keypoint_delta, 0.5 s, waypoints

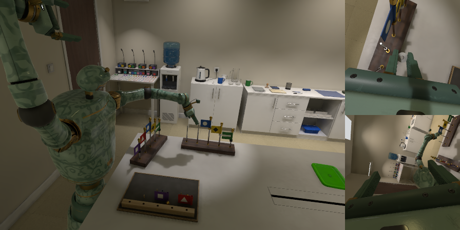R -334 6 750, 43 21 88, 39 84 -39, 110. L 198 658 1384, 53 85 -3, -5 0 -100, 20. Base. Camera 901, 1 40 92, 100 -3 0

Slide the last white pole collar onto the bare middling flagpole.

R500500500501501501500501499 L500500564500500511500500473 B500500500
